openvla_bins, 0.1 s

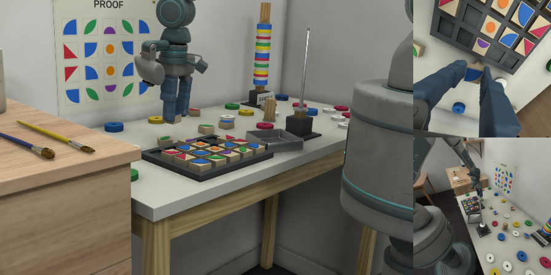R -89 -53 1125, -8 95 31, -56 21 -80, 32. Base. Camera 348, 4 -96 -28

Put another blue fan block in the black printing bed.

122 136 112 128 137 131 0 128 128 128
